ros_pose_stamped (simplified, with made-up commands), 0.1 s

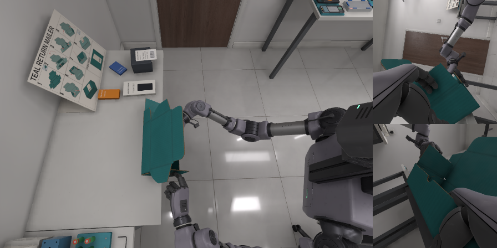R 697 -18 783, 56 59 -59, -6 73 68, 96, tips 16 -8 124, 26 105 124, 5 106 126, -16 107 122, -39 101 104. L 589 176 875, 74 -39 -55, 10 87 -48, 65, tips 15 -7 125, 24 -87 125, 5 -86 125, -11 -40 66, -27 -37 59. Base. Camera 528 241 1667, 9 -39 -91, -95 -30 3
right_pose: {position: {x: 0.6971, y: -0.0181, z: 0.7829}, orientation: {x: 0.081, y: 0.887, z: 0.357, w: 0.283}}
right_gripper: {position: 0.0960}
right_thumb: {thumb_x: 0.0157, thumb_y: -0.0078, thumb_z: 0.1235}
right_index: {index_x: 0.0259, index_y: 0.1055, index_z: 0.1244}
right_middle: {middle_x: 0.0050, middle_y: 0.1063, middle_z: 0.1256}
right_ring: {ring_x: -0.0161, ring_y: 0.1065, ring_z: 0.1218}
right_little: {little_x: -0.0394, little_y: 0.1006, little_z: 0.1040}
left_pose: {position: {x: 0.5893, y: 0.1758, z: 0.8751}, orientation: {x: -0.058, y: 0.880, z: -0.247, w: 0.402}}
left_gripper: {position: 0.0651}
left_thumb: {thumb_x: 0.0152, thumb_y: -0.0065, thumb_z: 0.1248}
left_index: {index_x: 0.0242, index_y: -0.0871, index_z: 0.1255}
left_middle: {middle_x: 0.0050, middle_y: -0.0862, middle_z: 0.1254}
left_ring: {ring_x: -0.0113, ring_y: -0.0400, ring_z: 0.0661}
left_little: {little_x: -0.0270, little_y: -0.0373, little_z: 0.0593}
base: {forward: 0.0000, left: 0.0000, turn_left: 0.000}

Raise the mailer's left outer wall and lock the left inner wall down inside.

right_pose: {position: {x: 0.7016, y: -0.0139, z: 0.7714}, orientation: {x: 0.081, y: 0.890, z: 0.359, w: 0.268}}
right_gripper: {position: 0.0838}
right_thumb: {thumb_x: 0.0155, thumb_y: -0.0084, thumb_z: 0.1235}
right_index: {index_x: 0.0262, index_y: 0.1056, index_z: 0.1245}
right_middle: {middle_x: 0.0050, middle_y: 0.0914, middle_z: 0.1280}
right_ring: {ring_x: -0.0160, ring_y: 0.1065, ring_z: 0.1219}
right_little: {little_x: -0.0401, little_y: 0.1017, little_z: 0.1029}
left_pose: {position: {x: 0.5934, y: 0.1680, z: 0.8792}, orientation: {x: -0.051, y: 0.879, z: -0.255, w: 0.400}}
left_gripper: {position: 0.0523}
left_thumb: {thumb_x: 0.0152, thumb_y: -0.0145, thumb_z: 0.1248}
left_index: {index_x: 0.0234, index_y: -0.0815, index_z: 0.1255}
left_middle: {middle_x: 0.0050, middle_y: -0.0812, middle_z: 0.1254}
left_ring: {ring_x: -0.0112, ring_y: -0.0398, ring_z: 0.0656}
left_little: {little_x: -0.0269, little_y: -0.0374, little_z: 0.0593}
